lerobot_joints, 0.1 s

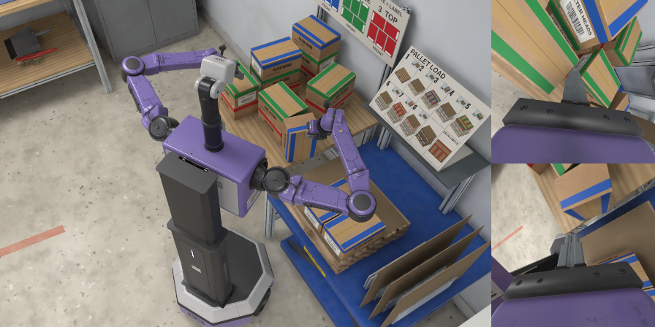R joints 113 86 83 131 89 85 -16, 404 -215 305, 19 48 -86, 63 -73 -27, 0. L joints 128 62 50 110 84 46 48, 588 224 269, 55 -35 -76, 9 -87 48, 0. Torso joints 683. Base. Camera -739 -626 1705, 51 32 -80, 52 -86 -2
{"right_j1.pos": 112.6, "right_j2.pos": 85.9, "right_j3.pos": 83.4, "right_j4.pos": 131.4, "right_j5.pos": 88.9, "right_j6.pos": 85.3, "right_j7.pos": -16.3, "right_grip.pos": 0, "left_j1.pos": 128.1, "left_j2.pos": 62.1, "left_j3.pos": 50.2, "left_j4.pos": 110.2, "left_j5.pos": 83.6, "left_j6.pos": 45.8, "left_j7.pos": 47.7, "left_grip.pos": 0, "t1.pos": 682.8, "forward.pos": 0.0, "left.pos": 0.0, "turn_left.pos": 0.0}

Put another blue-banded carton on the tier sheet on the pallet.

{"right_j1.pos": 109.5, "right_j2.pos": 95.1, "right_j3.pos": 80.0, "right_j4.pos": 131.5, "right_j5.pos": 96.1, "right_j6.pos": 72.2, "right_j7.pos": -28.3, "right_grip.pos": 5, "left_j1.pos": 126.2, "left_j2.pos": 64.7, "left_j3.pos": 48.1, "left_j4.pos": 121.0, "left_j5.pos": 59.5, "left_j6.pos": 36.2, "left_j7.pos": 72.2, "left_grip.pos": 1, "t1.pos": 682.9, "forward.pos": 0.0, "left.pos": 0.0, "turn_left.pos": 0.0}
